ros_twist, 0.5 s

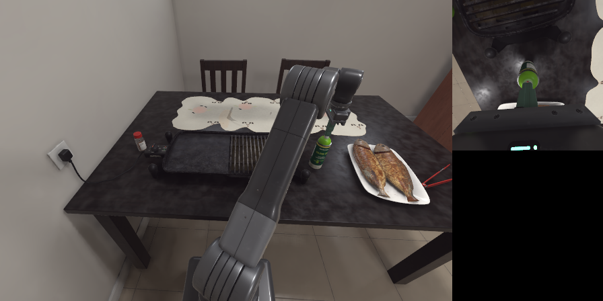R 607 -408 196, 0 0 -100, 99 -12 0, 0. Base. Head 2 40. Camera -84 1 671, 76 2 -65, 3 -100 0

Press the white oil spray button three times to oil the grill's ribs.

twist: {linear: {x: 0.001, y: -0.001, z: 0.020}, angular: {x: 0.00, y: 0.00, z: 0.00}}
gripper: {position: 0.000}
cmd_vel: {linear: {x: 0.000, y: 0.000}, angular: {z: 0.000}}
head: {pan: 0.00, tilt: 0.00}
